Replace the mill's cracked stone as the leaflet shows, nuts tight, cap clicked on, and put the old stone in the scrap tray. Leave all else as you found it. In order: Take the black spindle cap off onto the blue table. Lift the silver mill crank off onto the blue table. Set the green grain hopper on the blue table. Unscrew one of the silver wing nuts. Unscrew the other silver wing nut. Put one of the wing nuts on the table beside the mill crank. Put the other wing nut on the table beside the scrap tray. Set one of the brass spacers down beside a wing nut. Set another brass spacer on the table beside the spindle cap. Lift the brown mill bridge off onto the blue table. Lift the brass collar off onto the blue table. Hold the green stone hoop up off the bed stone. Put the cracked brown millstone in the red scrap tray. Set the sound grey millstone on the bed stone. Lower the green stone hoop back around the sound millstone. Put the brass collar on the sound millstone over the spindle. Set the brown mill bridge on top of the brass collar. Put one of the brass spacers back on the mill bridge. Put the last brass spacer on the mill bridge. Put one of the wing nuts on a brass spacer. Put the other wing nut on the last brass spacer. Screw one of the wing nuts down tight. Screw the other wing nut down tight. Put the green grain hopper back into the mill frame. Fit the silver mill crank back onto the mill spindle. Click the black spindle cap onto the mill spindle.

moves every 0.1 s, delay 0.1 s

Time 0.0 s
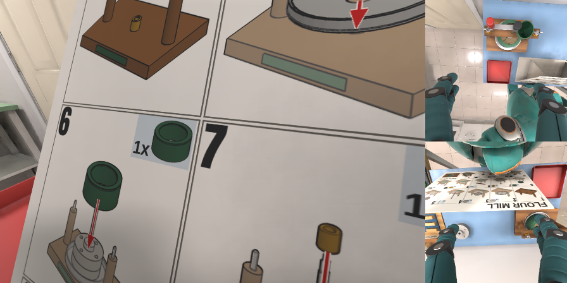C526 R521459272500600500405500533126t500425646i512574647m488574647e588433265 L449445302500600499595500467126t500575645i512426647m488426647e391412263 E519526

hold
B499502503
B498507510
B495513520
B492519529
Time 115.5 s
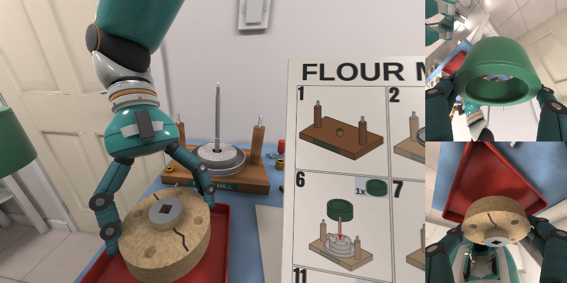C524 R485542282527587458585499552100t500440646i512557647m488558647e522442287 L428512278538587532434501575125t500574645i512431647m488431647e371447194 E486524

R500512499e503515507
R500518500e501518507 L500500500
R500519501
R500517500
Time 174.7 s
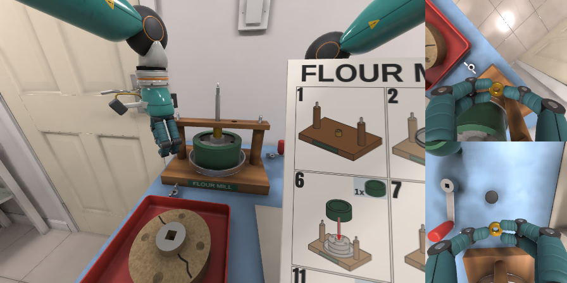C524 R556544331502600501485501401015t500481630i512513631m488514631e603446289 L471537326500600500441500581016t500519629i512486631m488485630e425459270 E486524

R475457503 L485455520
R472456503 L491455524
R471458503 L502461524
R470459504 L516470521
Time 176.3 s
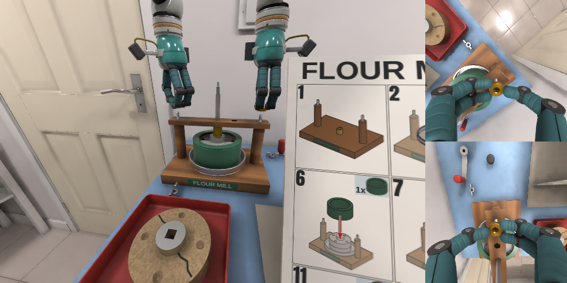C524 R530516333502600500485501401015t500481630i512513631m488514631e586434292 L478518340500600500441500581016t500519629i512486631m488485630e445456273 E486524

hold
R500503500500500501500 L501504500
R500506499 L501507500500500499500
R501508499 L501508500
R500507500 L500507500
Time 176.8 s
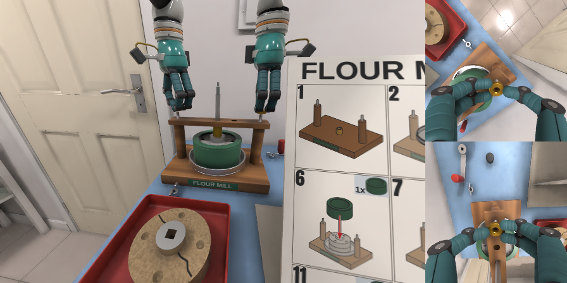C524 R530518333502600500485500401015t500481630i512513631m488514631e587435292 L479520340501600500441501581016t500519629i512486631m488485630e445458273 E486524

R500505500 L500506499
R500504500 L500504500
hold
L500501500
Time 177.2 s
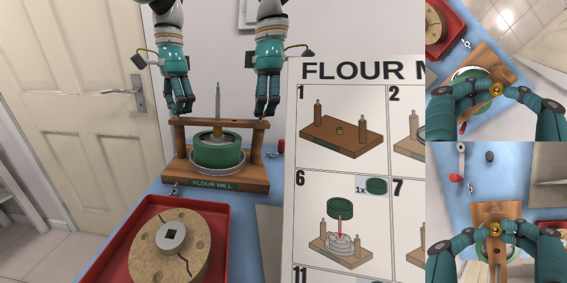C524 R530520333502600500485500401015t500481630i512513631m488514631e587436293 L479522340501600500441501581016t500519629i512486631m488485630e445458273 E486524

hold
R500500500
hold
R500503500 L500502500499500500500
R500505501 L500504500
R500506501 L500506500
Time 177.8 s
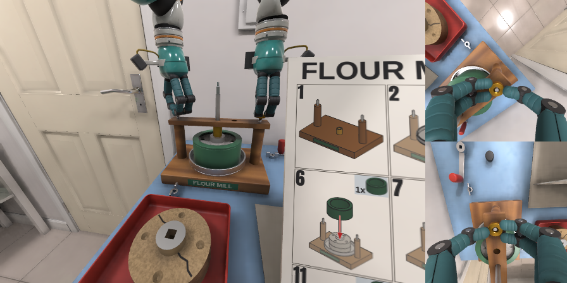C524 R530521333502600500485500401015t500481630i512513631m488514631e586437293 L479523340501600499441501581016t500519629i512486631m488485630e445459273 E486524

R500505500 L500505501
R500505500 L500505500
R500504500
L499502500
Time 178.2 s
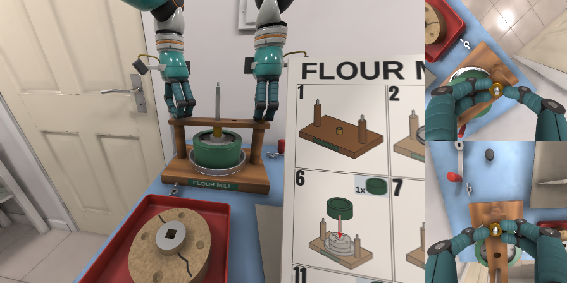C524 R530523333502600500485501401015t500481630i512514631m488514631e586437294 L479525340501600499442501581016t500519629i512486631m488485630e445460274 E486524

hold
R500502500499500500500
Lt500496499m500505497
hold
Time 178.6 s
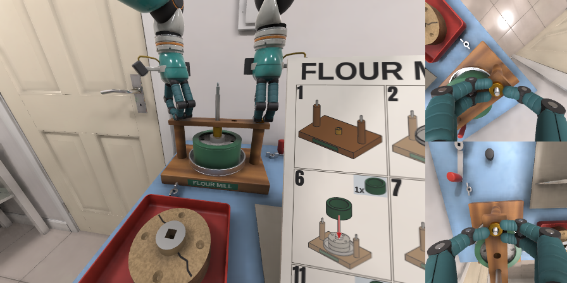C524 R530523333501600500485500401015t500481629i512514631m488514631e586438294 L479525340501600499441501581016t500519629i512486631m488485630e445460274 E486524

Rt500504499i500497499m500496498 Lt500497499i500503499m500504498
R501501500t500501500i500499500m500499500 Lt500499500i500501500m500501500
R501500500t500499500i500501500m500501500 Lt500501500i500499500m500499500
R501499500t500498500i500502500m500502500 Lt500502500i500498500m500498500
Rt500496500i500504500m500504500 L500500500t500504500i500496500m500496500
Rt500494500i500508500m500508500 Lt500505500i500495500m500495500
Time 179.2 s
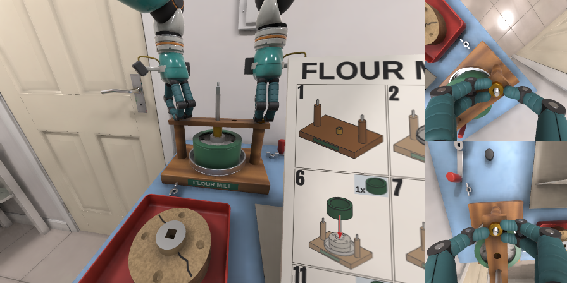C524 R530523333502600500485500401017t500480630i512515631m488515631e586437294 L479525340501600499441501581019t500521629i512485631m488484630e445460274 E486524

Ri500508500m500508500 L500497500t500506500i500492500m500493500
R500497500 L500493500t500502500
R500495500t500499500 L500489500
R500494500m500501499 L500485500
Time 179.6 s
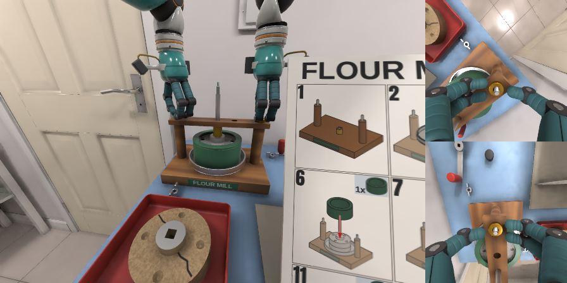C524 R530522333502600500485500401030t500475629i512523631m488523631e587437293 L479523340501600499441501581031t500525629i512478631m488477630e445459273 E486524

R500496500 L500483499
R500497500 L500485500
L500490500
hold
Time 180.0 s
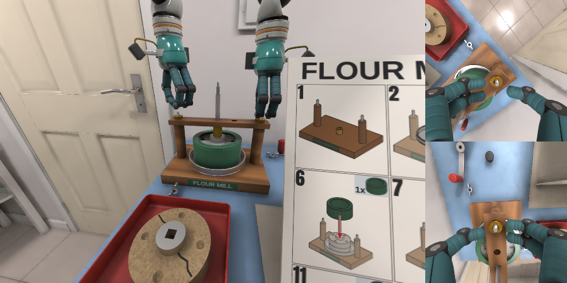C524 R530520333501600500485500401031t500475629i512523631m488523630e587436293 L479517340501600499441501581031t500525629i512477631m488477630e446456273 E486524

hold
L500500500
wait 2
Lt500506506i500494506m500494506
Lt500520515i500479515m500479515
Lt500534517i500461516m500461516
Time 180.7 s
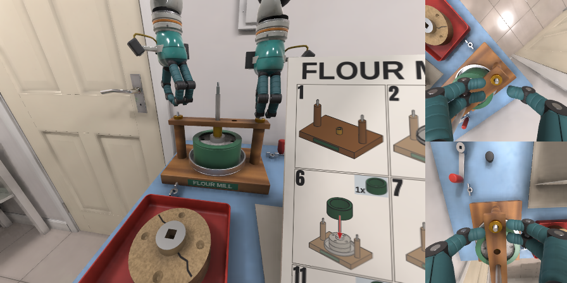C524 R530520333502600500485500401031t500475629i512523631m488523630e587436293 L479516340501600499441501581038t500528633i512473634m488473634e446456273 E486524

Lt500539510i500458509m500457509
Lt500527503m500471502
Lt500518499i500485499m500485499
hold
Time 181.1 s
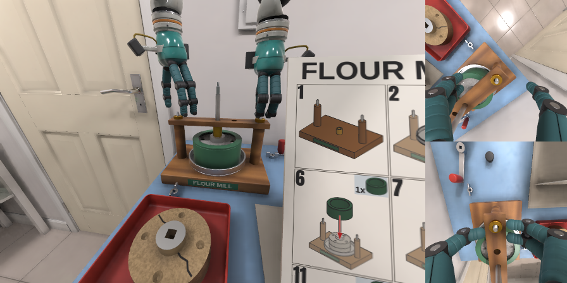C524 R530520333502600500485500401031t500475629i512523631m488523630e587436293 L479516340501600499441501581122t500568647i512429647m488429647e446456273 E486524

Lt500505499
Rm500501501
Rt500495506i500506505m500506506
Rt500482514i500522514m500521515
Rt500465517i500539516m500539516
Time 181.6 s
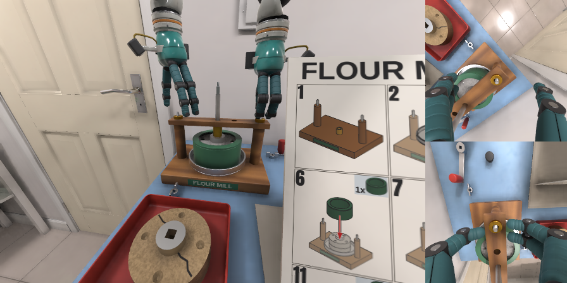C524 R530520333502600500485500401044t500469636i512530637m488531638e587436293 L479516340501600499441501581126t500576646i512426647m488426647e446456273 E486524

Rt500461511i500543510m500542510
Rt500471503m500529502
Rt500482498i500514498m500514498
Ri500504499
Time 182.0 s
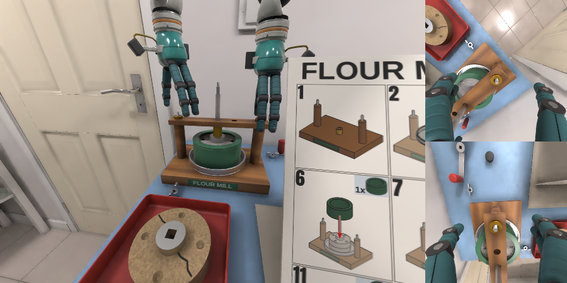C524 R530520333502600500485500401126t500429647i512572647m488572647e587436293 L479516340501600499441501581126t500576646i512426647m488426647e446456273 E486524

hold
R500499500t500504500i500496500m500496500 L500499500t500495500i500505500m500505500
R502495500t500512500i500488500m500488500 L500495499500497500500t500488500i500512500m500512500
R506490499t500512500i500488500m500488500 L500490497500495500500t500489500m500511500
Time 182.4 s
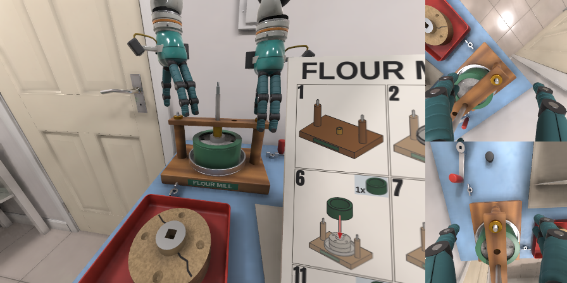C524 R530519333502600500485500401120t500431646i512568647m488568647e587436293 L479515340501600499440501580121t500570646i512432648m488431647e446455273 E486524

R514490498t500510499i500489499m500489499 L500490491500493500500t500490499i500510499m500510499
R522494497t500507500i500489500m500489500 L500495484500492500500t500493499i500510499m500511499e482485495
R526500499t500505500i500489500m500488500 L500502481500491500500t500494500i500510500m500511500e479487494
R526504503t500505500i500488500m500487500 L501506480500491500500t500494500i500511500m500512500e479491495
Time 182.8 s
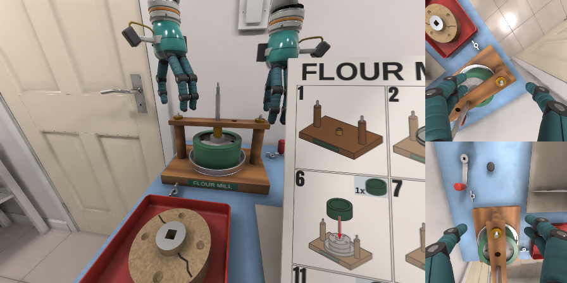C524 R539517333501600500485500401095t500442646i512554647m488554647e594435289 L479514334501600500431500573096t500559645i512445647m488445646e439450271 E486524

R524511507t500506500i500489500m500488500 L500513480499491500500t500494500i500512500m500513500
R521513511t500508500i500488500m500488500 L500513482499491500500t500493500i500511500m500512500
R517514515t500508500i500488500m500488500 L500512483500491500500t500492500i500512500m500512500
R514517516t500509500i500488500m500488500 L500514483500490500500t500491500i500512500m500512500
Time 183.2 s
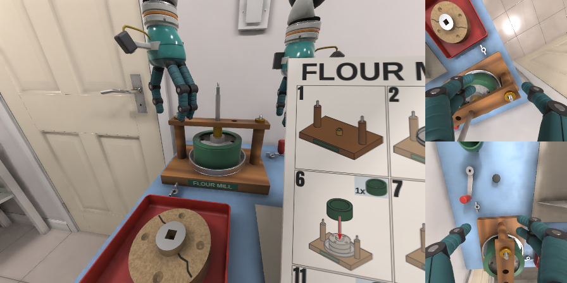C524 R548522337501600500485500401072t500450646i512540647m488539647e598439289 L479519326500600500422500563075t500551646i512458647m488460647e431449269 E486524

R510518517t500509500i500488500m500488500 L500516483500490500500t500491500i500512500m500512500
R507519519t500509500i500489500m500494500 L500516485500491500500t500491500i500512500m500511500
R504520519t500509500i500495500m500495500 L500517486500491500500t500491500i500505500m500505500
R501521518t500512500i500496500m500496500 L500517486500491500500t500488500i500506500m500504500
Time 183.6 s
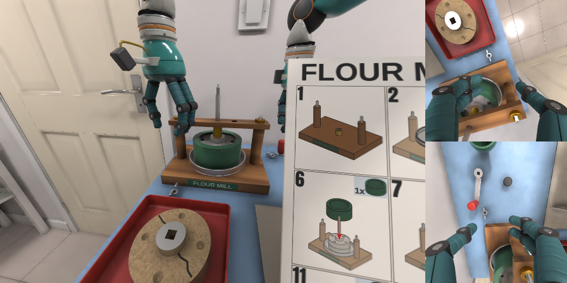C524 R551530345501600499485499401051t500460646i512528647m488529647e596444292 L479526319500600500414500551052t500540646i512471647m488472647e427449268 E486524

R500522516t500512500 L500518486500491499500t500488500
R500522514t500502499i500496499 L500519488500491499500t500499500i500502500
R499523512501499500500t500504499i500495499m500495499 L500520489499491500500t500497499i500505499m500505499
R498524510i500499500m500499500e488512508 L501519490499491500500t500499500i500501500m500501500
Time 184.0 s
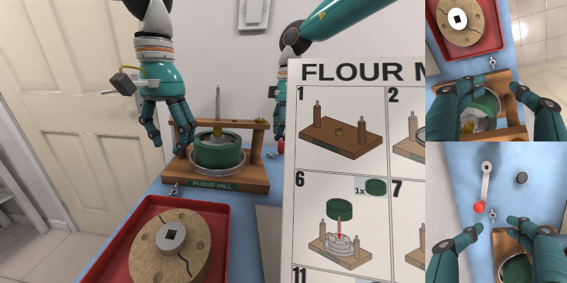C524 R551540351501600499485500401039t500468645i512524646m488525647e591451296 L479534314500600500408500539042t500533646i512474647m488474646e425451268 E486524

R499521507t500507499i500498499m500497499e490510506 L501520492500490500500t500494499i500503499m500502499
R499516504t500509498i500496499m500496499 L499521493500490500500t500492499i500504499m500503499
R500510502t500501500i500502500m500502500 L500521494500491500500t500500501i500499500m500499500
R500507500m500503501 L500522495500492500500t500498500i500501500m500501500
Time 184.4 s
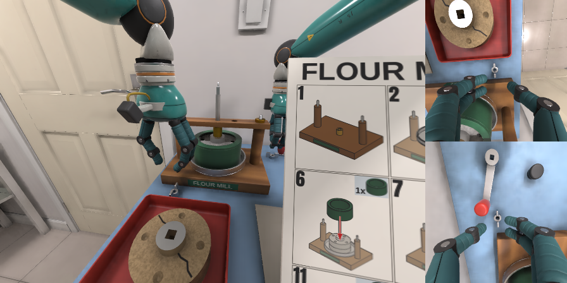C524 R550547353501600500486500401028t500476644i512522645m488522646e588455298 L479543311500600500403500525032t500526645i512478646m488477646e424454269 E486524

R500503500i500504501 L500518497500493500500t500501501i500497501m500497501
L500514499500494500500
L500509500500496501500
L500506500500498500500
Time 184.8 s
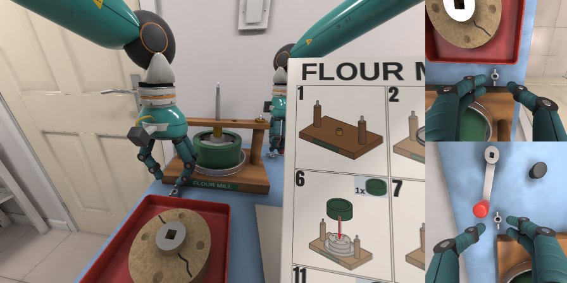C524 R550548353501600500486500401035t500473645i512525646m488526647e588456298 L479549310499600500401500516035t500527646i512475647m488475646e425457270 E486524

L500502500500499500500i500499500
hold
hold
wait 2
R501504500 L500504500
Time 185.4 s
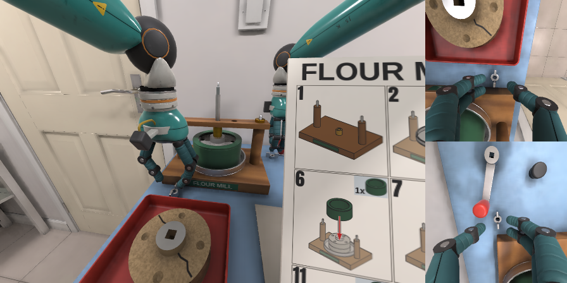C524 R550548353501600500486500401035t500473645i512525646m488526647e588456298 L479549310499600500401499516036t500527646i512474647m488474646e425458270 E486524

R501509500500499499500 L499509500501501500500
R501514499 L499514500
R500516500 L500515500
R500515500 L500514500
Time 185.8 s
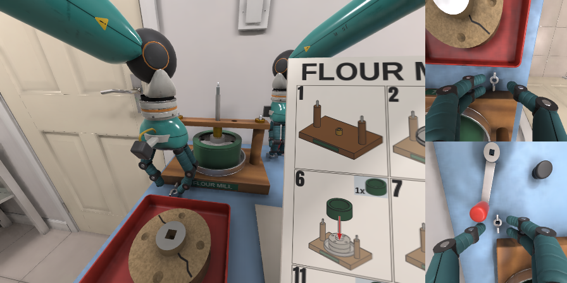C524 R551553353502600500486500401035t500473645i512525646m488526647e587459299 L478555310499600501401499516036t500527646i512474647m488474646e426461270 E486524

R500511500t500503501i500496500m500496500 L500511500t500495500i500505500m500504500
R500507500t500504501m500495500 L500507500t500494500m500505500
R500505500i500495500m500495500 L500504500t500494500i500505500
Rt500505500i500495500m500495500 L500502500t500494500i500505500m500505500
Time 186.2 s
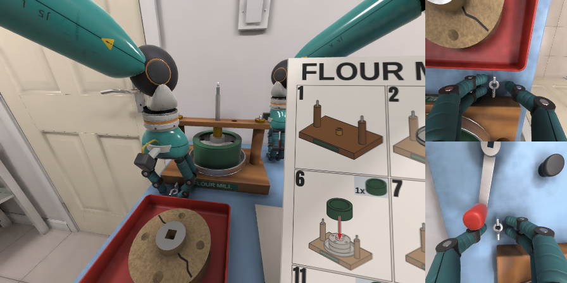C524 R551557353502600500486500401028t500476646i512522646m488522647e586461300 L479558310499600501401499516027t500522646i512479647m488478646e426463270 E486524

Rt500506500i500495500m500495500 Lt500494500i500505500m500505500
Rt500506500i500495500m500495500 Lt500494500i500505500m500505500
Rt500506500i500495500m500495500 Lt500494500i500505500m500505500
Rt500506500i500495500m500495500 Lt500494500i500505500m500505500
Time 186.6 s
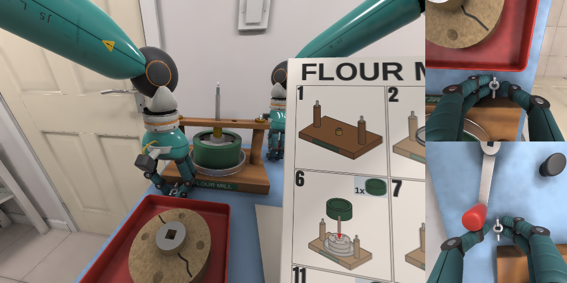C524 R551557353502600500486500401016t500483646i512516646m488516647e586461300 L479558310500600501401499516014t500515646i512484647m488484646e426463271 E486524

Rt500506500i500495500m500495500 Lt500494500i500505500m500505500
Rt500506500i500495500m500494500 Lt500499500i500501500m500505500
Rt500500499i500495500m500499499 Lt500496498i500503499m500502499
Rt500504498i500499499m500497498 Lt500491496i500507497m500505498
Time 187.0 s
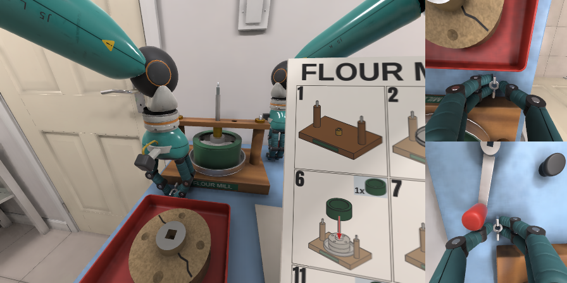C524 R551557353502600500486500401010t500486647i512512647m488514648e586461300 L479558310499600501401499516010t500513646i512485647m488487647e426463271 E486524

Rt500509496i500496498m500493497 Lt500486494i500510496m500508496
R500496500t500514494i500493496m500490496 L500496500t500486494i500510496m500509496
R500492500t500515494i500491496m500488496 L500492500i500511496m500510496
R500488500 L500488500
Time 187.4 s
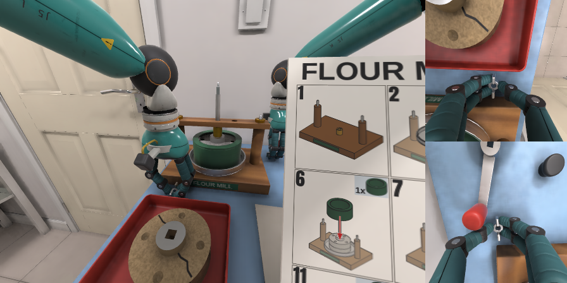C524 R551555353502600500486500401007t500488645i512511646m488514647e587460299 L479556310499600501401499516007t500511645i512486647m488487646e426462270 E486524

R500488500t500513495 L500488500
R500489500t500512495 L500489500
R500492500 L500492500
R499495500
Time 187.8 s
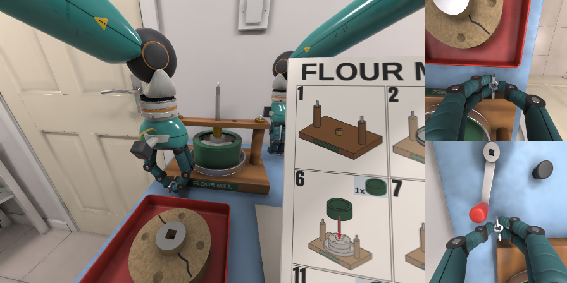C524 R551551353502600500486500401007t500489645i512511646m488514647e588457299 L478552310499600501401499516007t500511645i512486647m488487646e425459270 E486524

L500498500
R500500500
hold
R500499500
R500493500 L500495501500502500500
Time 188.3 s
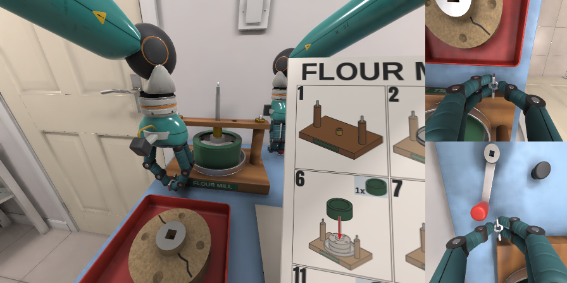C524 R551550353502600500486500401007t500489645i512511646m488514647e588457299 L478552310499600501401499516007t500511645i512486647m488487646e425459270 E486524

R500484500 L500488502500505500500
R499470499 L500478506500509500500
R497459497 L500471510499512500500
R494452494 L500465515499515500500
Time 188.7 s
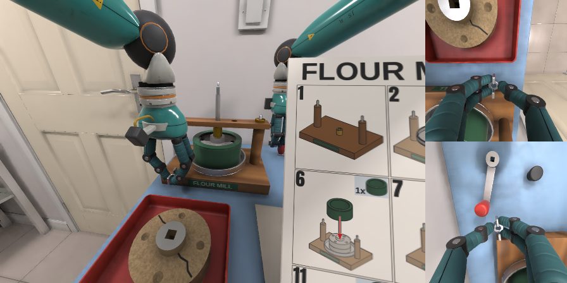C524 R550541353502600500487501401007t500489645i512511646m488514647e590451297 L478545312499600500403499526007t500511645i512486647m488487646e425455269 E486524

R491450492499501500500 L499463520500517500500
R486450488 L499463523500517500500
R482452484e499472490 L499463524500517500500
R477457479500500500500 L500464525500517500500
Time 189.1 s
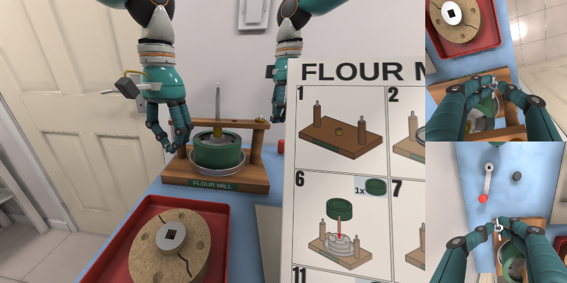C524 R546520348502600500486500401007t500489645i512511646m488514647e591439293 L478529320500600500412500548007t500511645i512486647m488487646e428451269 E486524

R473463475 L499465527500517500500
R472476475 L500467528500517500500
R474490477499501500500 L499471529500517500500
R482504483 L500478527500514500500
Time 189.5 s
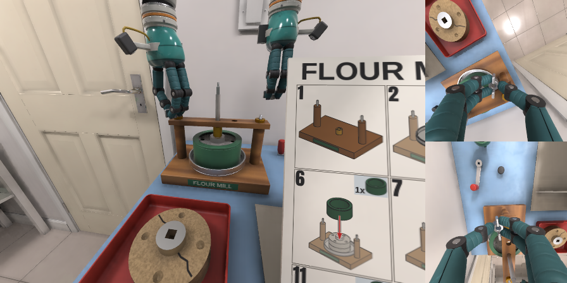C524 R535506338502600500486501401007t500489645i512511646m488514647e588432290 L478514332501600499427501569007t500511645i512486647m488487646e438450271 E486524

R489513491 L499486523501511500500
R495516496500500501500 L499498516501509500500
R498512499 L499508509500507500500
R500507500 L500511504
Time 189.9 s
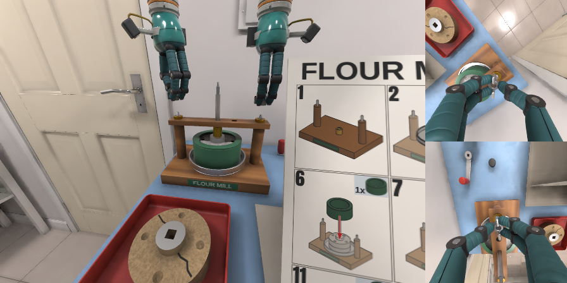C524 R530511334502600500485500401007t500489645i512511646m488514647e587433291 L478510340501600499440502580007t500511645i512486647m488487646e447454273 E486524

R501505500 L500509501501501501500
L500506500
L499505500
hold
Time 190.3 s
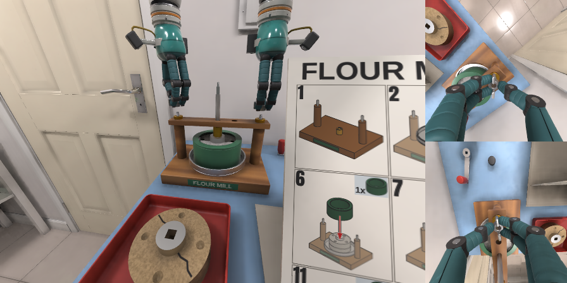C524 R530513334501600500485500401007t500489645i512511646m488514647e588434291 L478514341500600500441501581007t500511645i512486647m488487646e447455273 E486524

Ri500492497m500487495
hold
hold
R499503501 L501503500
R499507501 L501506501499500499500
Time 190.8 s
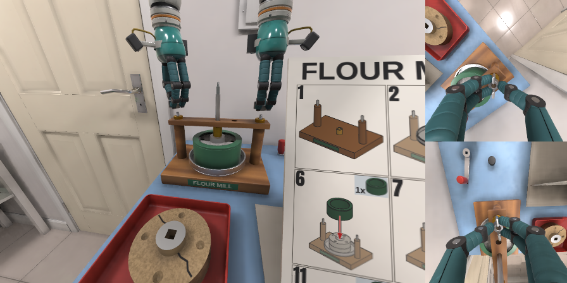C524 R530513334501600500485500401007t500489645i512511646m488514647e587434292 L478514341500600500441501581007t500511645i512486647m488487646e447455273 E486524

R499508500 L501508501
R500507500 L500507500
R500506500 L500505500
R500504500 L500503500
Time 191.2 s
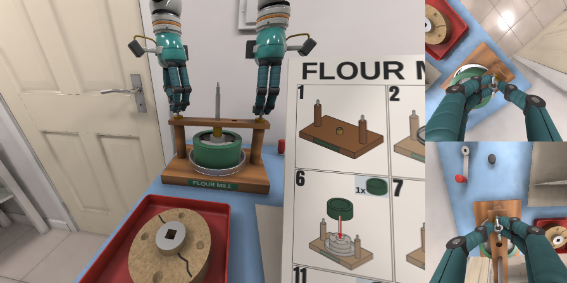C524 R530516334501600500485500401007t500489645i512511646m488514647e587435292 L478517341501600499441502581007t500511645i512486647m488487646e448457273 E486524

R500503500 L501502500
L500501500
hold
hold
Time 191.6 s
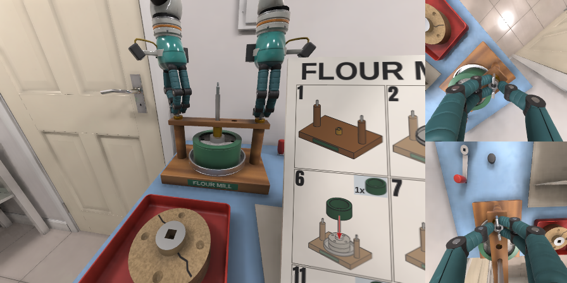C524 R530517334501600500485500401006t500489645i512511646m488513647e587436292 L478518341501600499441502581007t500511645i512486647m488487646e448457273 E486524

Rt500509497i500494498m500491497 L500500500t500491496i500508497m500507497
R499501500t500503499i500498499m500497499 Lt500497499i500503499m500502499
Rt500499500i500501500m500501500 Lt500501500i500499500m500499500
Rt500498500i500502500m500502500 Lt500502500i500498500m500498500
R499500500t500497500i500504500m500503500 L500500500t500503500i500497500m500497500
R499500499t500496500i500505500m500504500 L501500499t500504500i500496500m500496500
R499499498t500487499i500514500m500513499 L501499498t500514500i500487500m500487500
R500499497t500480500i500522500m500519500 L501499497t500520500i500481500m500480500
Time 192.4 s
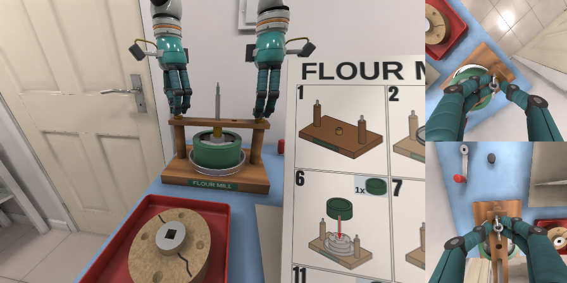C524 R530517334501600500485500401016t500484646i512516646m488518647e587436292 L478518341501600499441502581016t500516646i512482647m488483646e447457273 E486524

R500499496t500481500i500518501 L502500497t500519500m500483500
R500500496 L502500497
R500500496i500504500 L502500497
R499500497 L502500497
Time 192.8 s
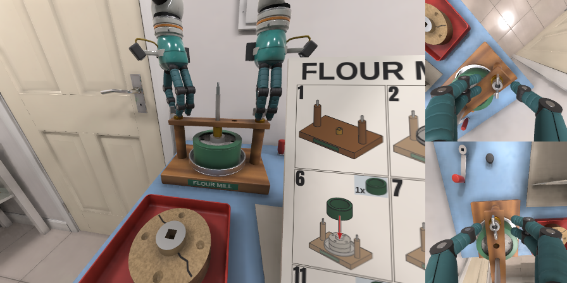C524 R530516333501600500485500401053t500464646i512535647m488535647e588435292 L479518340501600499441502581054t500536646i512465647m488465647e445456273 E486524

R499499497e499495498 L502500497
R499499496 L502500497
R499499496 L502499497
R500500497 L502499497
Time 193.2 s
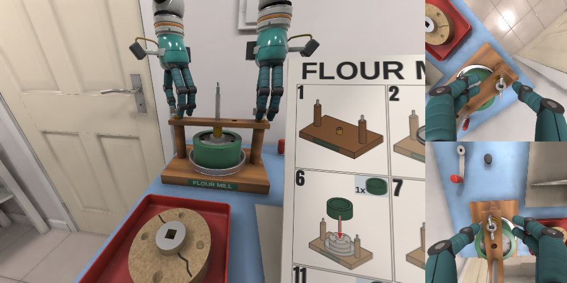C524 R529516331501600500485500401055t500463646i512536647m488535647e588434291 L480518338501600499441502581055t500537646i512464647m488464646e444455273 E486524

R500500497 L502500497
R499500496 L502500497
hold
hold
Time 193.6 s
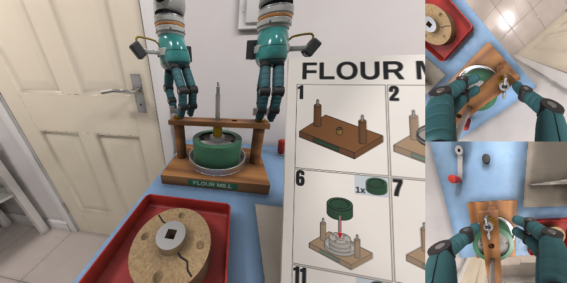C524 R529516329501600500485500401055t500463646i512536647m488536647e588433291 L481518337501600499441502581055t500537646i512464647m488464646e443455273 E486524

hold
R507500497 L508501502
R513499492 L515501503
R513499487 L519500498
